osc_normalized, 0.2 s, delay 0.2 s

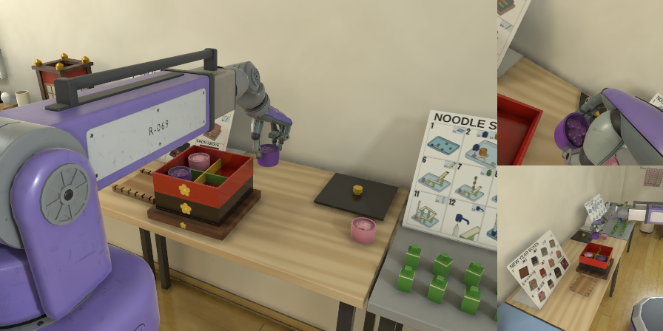R 720 25 182, -1 -1 -100, 96 -27 0, 52, tips 15 13 122, 24 80 123, 7 80 123, -8 30 68, -17 31 60. Base. Camera -148 -381 619, 79 42 -45, 47 -88 0

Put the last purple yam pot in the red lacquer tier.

[-0.040, 0.223, 0.006, -0.005, -0.008, -0.159, 0.20, -0.002, 0.006, -0.003, 0.000, 0.000, 0.000, 0.000, 0.000, 0.000, 0.000, 0.000, -0.007, 0.000, 0.000, -0.009, 0.000, 0.000, 0.000]
